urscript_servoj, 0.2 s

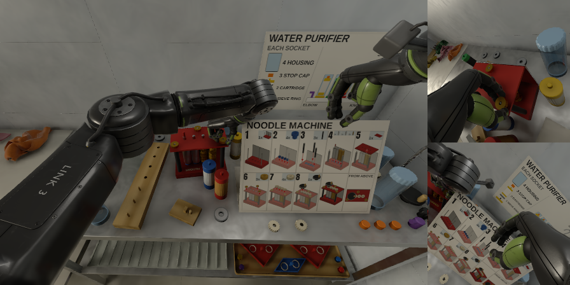R joints 128 67 -95 119 92 -82 43, 424 -258 1177, 0 0 -100, 98 17 0, 12, tips 15 33 124, 24 60 126, 7 61 125, -10 40 66, -22 39 59. L joints 94 -7 -96 60 65 -105 120, 559 -24 988, 0 0 -100, -55 -83 1, 18, tips 15 -30 124, 24 -64 125, 6 -63 125, -10 -41 64, -21 -40 58. Torso joints 427. Base. Head 1 43. Camera 106 -2 1401, 73 2 -69, 2 -100 0
servoj([2.2400, 1.1758, -1.6613, 2.0775, 1.6110, -1.4287, 0.7537]) # right
rq_move(222) # right
set_thumb([0.015, 0.033, 0.124]) # right
set_index([0.024, 0.060, 0.126]) # right
set_middle([0.007, 0.061, 0.125]) # right
set_ring([-0.010, 0.040, 0.066]) # right
set_little([-0.022, 0.039, 0.059]) # right
servoj([1.6356, -0.1198, -1.6799, 1.0477, 1.1368, -1.8404, 2.0876]) # left
rq_move(206) # left
set_thumb([0.015, -0.030, 0.124]) # left
set_index([0.024, -0.064, 0.125]) # left
set_middle([0.006, -0.063, 0.125]) # left
set_ring([-0.010, -0.041, 0.064]) # left
set_little([-0.021, -0.040, 0.058]) # left
set_torso([0.427])
set_base([0.000, 0.000, 0.0000])
set_head([0.0194, 0.7547])

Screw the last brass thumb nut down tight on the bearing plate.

servoj([2.2357, 1.1788, -1.6642, 2.0821, 1.6056, -1.4240, 0.7552]) # right
rq_move(221) # right
set_middle([0.007, 0.060, 0.126]) # right
set_little([-0.021, 0.039, 0.060]) # right
servoj([1.6603, 0.0435, -1.7015, 1.3284, 1.0687, -1.6272, 1.8383]) # left
rq_move(246) # left
set_thumb([0.016, -0.037, 0.122]) # left
set_index([0.023, -0.061, 0.124]) # left
set_middle([0.006, -0.060, 0.124]) # left
set_ring([-0.010, -0.041, 0.061]) # left
set_little([-0.021, -0.039, 0.056]) # left
set_torso([0.429])
set_base([0.000, 0.000, 0.0002])
